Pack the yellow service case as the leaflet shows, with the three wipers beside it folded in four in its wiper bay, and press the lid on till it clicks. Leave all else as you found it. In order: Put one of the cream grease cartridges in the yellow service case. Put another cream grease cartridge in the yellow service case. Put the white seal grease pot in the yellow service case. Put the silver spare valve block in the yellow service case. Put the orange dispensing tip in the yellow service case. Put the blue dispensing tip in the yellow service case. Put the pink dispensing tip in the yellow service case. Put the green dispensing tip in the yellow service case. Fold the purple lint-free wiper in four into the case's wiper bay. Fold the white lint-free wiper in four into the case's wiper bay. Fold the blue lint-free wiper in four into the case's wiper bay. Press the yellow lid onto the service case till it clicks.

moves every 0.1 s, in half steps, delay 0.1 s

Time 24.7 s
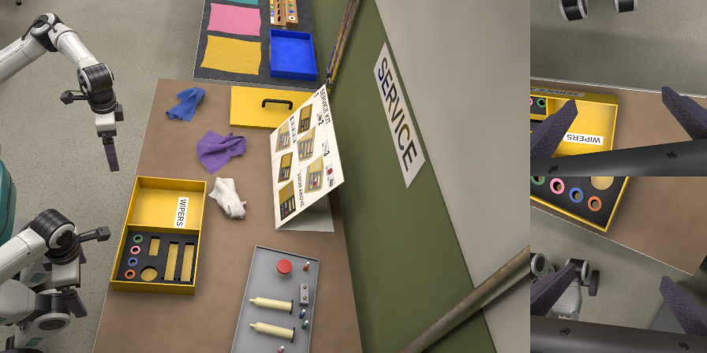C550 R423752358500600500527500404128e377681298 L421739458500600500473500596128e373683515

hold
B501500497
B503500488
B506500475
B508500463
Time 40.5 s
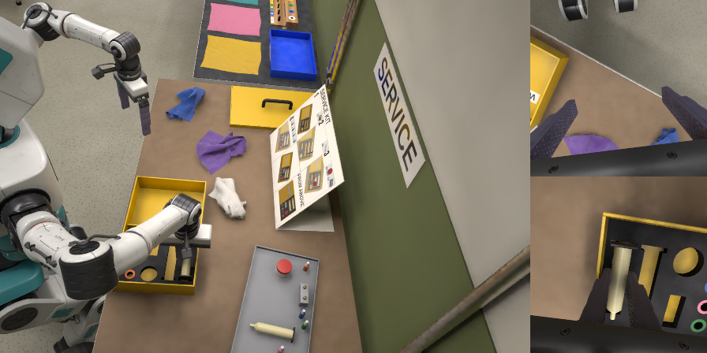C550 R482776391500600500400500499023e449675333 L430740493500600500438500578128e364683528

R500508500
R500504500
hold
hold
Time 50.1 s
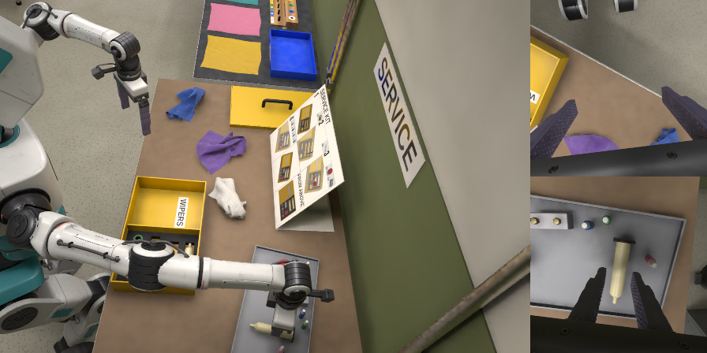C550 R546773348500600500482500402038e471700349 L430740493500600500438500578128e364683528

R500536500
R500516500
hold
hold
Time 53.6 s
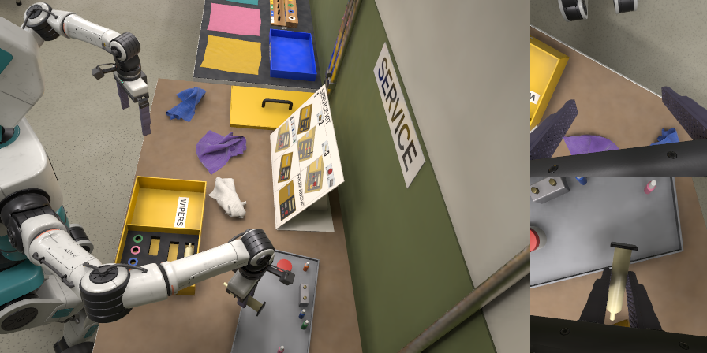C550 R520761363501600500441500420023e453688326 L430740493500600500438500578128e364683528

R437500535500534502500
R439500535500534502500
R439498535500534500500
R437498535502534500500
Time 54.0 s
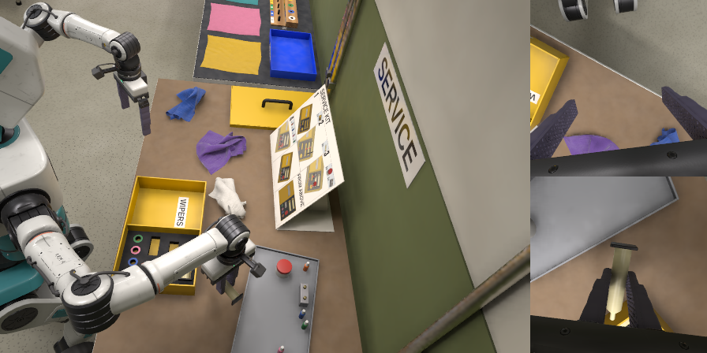C550 R507761370500600500422500437023e448686323 L430740493500600500438500578128e364683528

R437498537502534500500
R439500537500534502500
R439500535500532502500
R439500535502532502500
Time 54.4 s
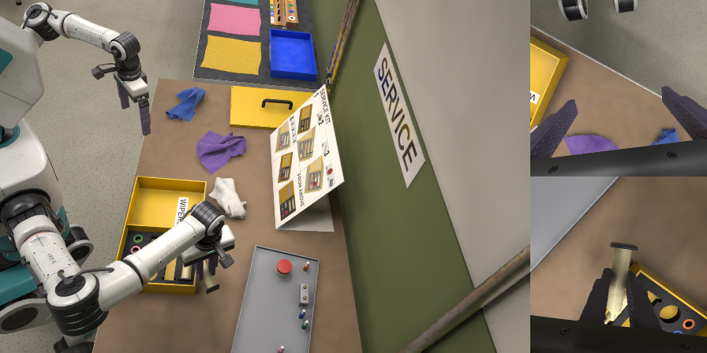C550 R493761378500600499409500459023e444682322 L430740493500600500438500578128e364683528

R437500535502534500500e483470507
R437498537500534500500
R439500537500534500500
R443506533502532502500
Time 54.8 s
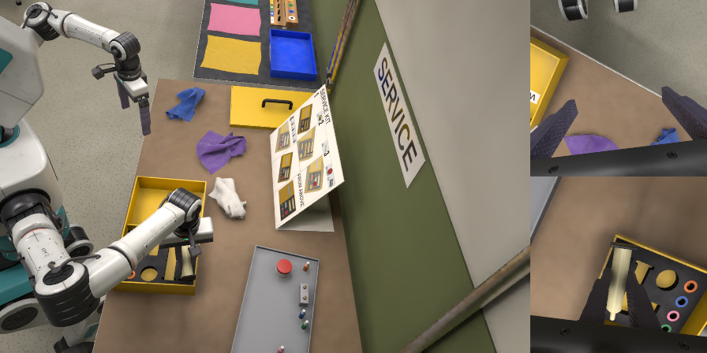C550 R479760386501600499402501483023e441675324 L430739493500600500438500578128e364683528

R451516528502526502500
R468538519502516500500
R485558509502508500500
R496556502
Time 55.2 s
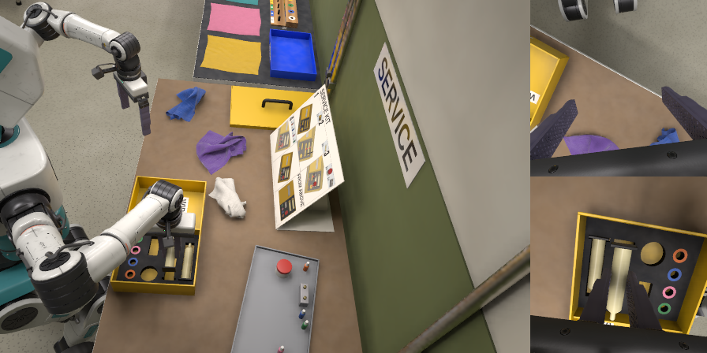C550 R471765391501600500400501498023e441673326 L430740493500600500438500578128e364683528

R500538500
R502516500
R500504500
hold
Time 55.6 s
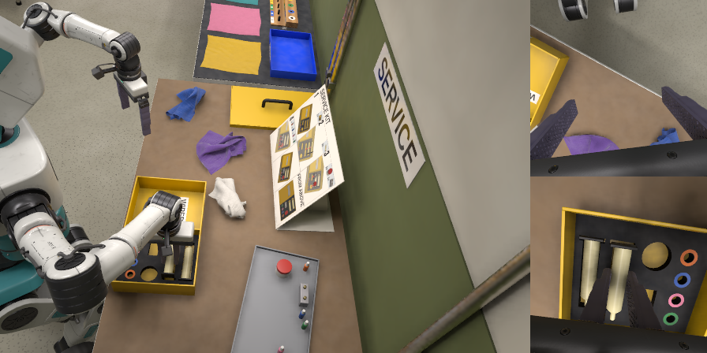C550 R470774391500600500400500500023e445676327 L430740493500600500438500578128e364683528

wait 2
R502500500
R502504500
R500508500
R500510500
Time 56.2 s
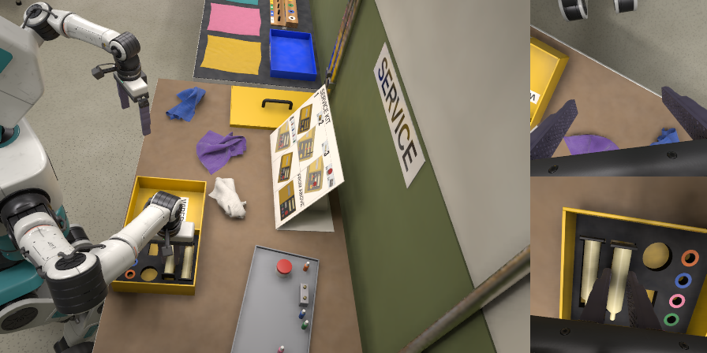C550 R471774391500600500400500500023e445676327 L430740493500600500438500578128e364683528

R500510500e503496508
R500512500
R498510500
R500508500
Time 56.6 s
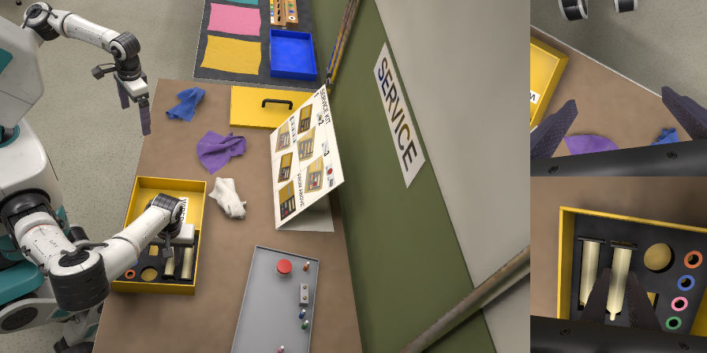C550 R470777391500600500400500500023e446676328 L430740494500600500438500578128e364683528

hold
R500502500
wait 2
R500500500500500500510
R500500500500500500506
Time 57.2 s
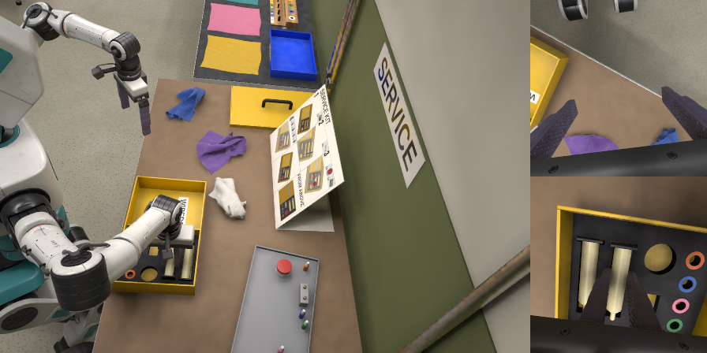C550 R470777391500600500400500500023e446676329 L430740493500600500438500578128e364683528

hold
hold
hold
hold
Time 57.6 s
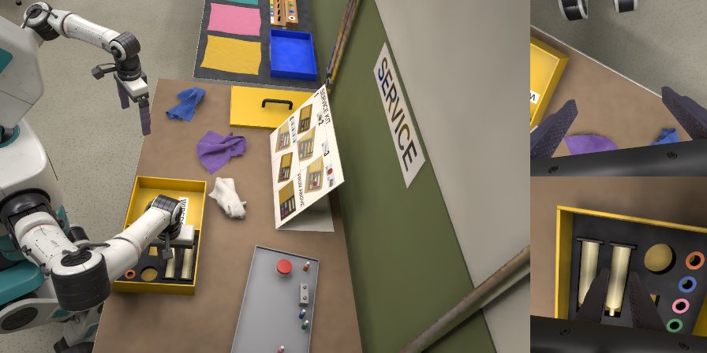C550 R470777391500600500400500500029e446676329 L430740493500600500438500578128e364683528

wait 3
R500488500
R500472500
R502448500
R506434501498498500503
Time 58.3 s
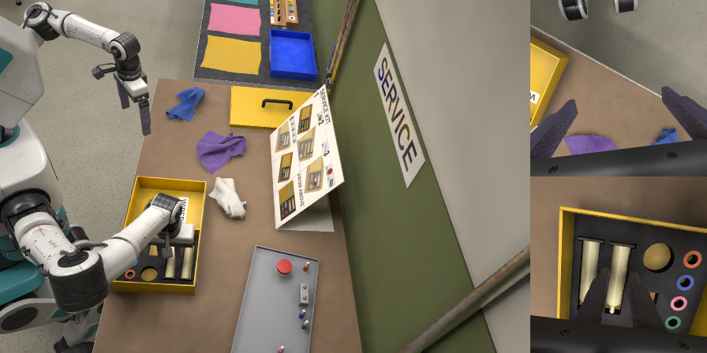C550 R470773391500600500400500500029e443674327 L430740493500600500438500578128e364683528

R524440500498488500500
R542458500500478502507
R556474501500470502500
R562482501500468500510
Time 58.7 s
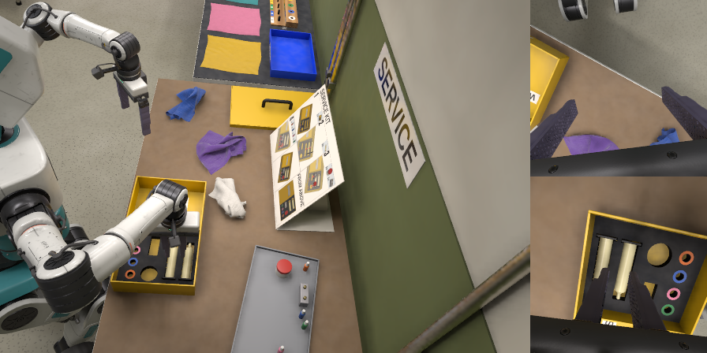C550 R476762391500600500400500491029e443674327 L430740493500600500438500578128e364683528

R562492501498466498500
R558498499496466496503
R558502499496468496500
R558502501498468496503
